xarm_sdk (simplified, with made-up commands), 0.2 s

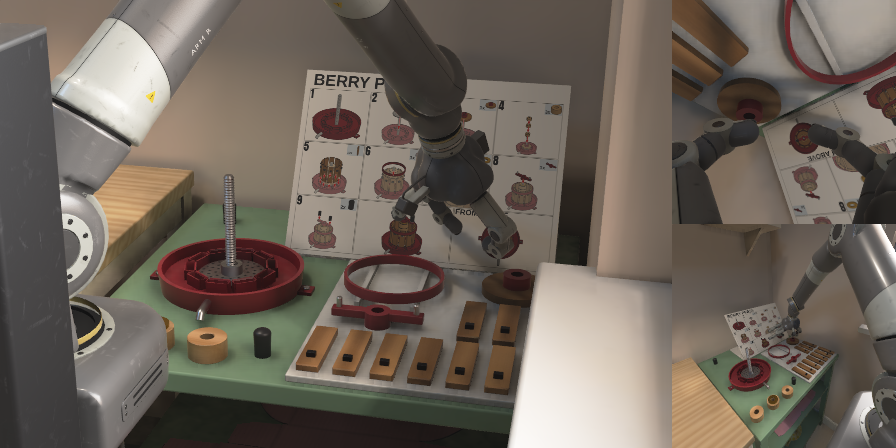R 674 -350 92, 39 -21 -89, 61 79 8, 49, tips 0 -38 160, 30 125 156, 0 35 161, -30 125 156. Base. Camera -818 -510 683, 91 22 -36, 24 -97 1
arm.set_servo_cartesian([674.3, -349.9, 91.6, 174.7, 26.2, 139.7])
arm.set_gripper_position(274)
arm.move_thumb(0.0, -37.5, 159.7)
arm.move_index(30.3, 125.1, 156.3)
arm.move_middle(0.0, 34.9, 161.2)
arm.move_ring(-30.3, 125.1, 156.3)
base.move(0.0, 0.0, 0.0)

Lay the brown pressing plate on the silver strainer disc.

arm.set_servo_cartesian([680.4, -393.6, 69.1, 173.6, 26.5, 141.4])
arm.set_gripper_position(275)
arm.move_thumb(0.0, -37.4, 159.7)
arm.move_index(30.3, 125.6, 155.8)
arm.move_middle(0.0, 34.9, 161.0)
arm.move_ring(-30.3, 125.6, 155.8)
base.move(0.1, 0.0, 0.0)
